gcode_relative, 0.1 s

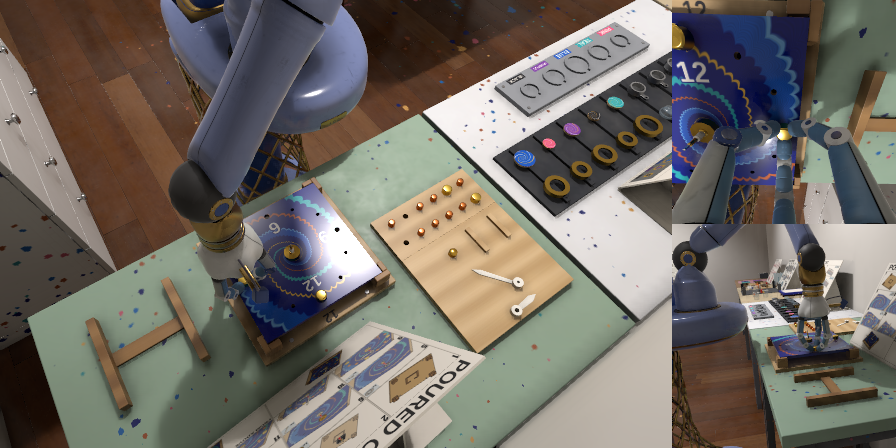R 406 -258 54, 1 0 -100, -48 -88 -1, 11, tips 0 -13 145, 12 7 144, -12 7 145. Base. Camera 721 -294 715, -41 29 -86, 55 83 1

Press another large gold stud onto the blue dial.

G91 G1 X0.0 Y0.0 Z0.0 A0.0 B0.0 C0.0 S18.2
M100 (thumb) 0.0 -2.4 2.9
M100 (index) 3.0 1.8 4.5
M100 (middle) -3.0 1.9 4.0
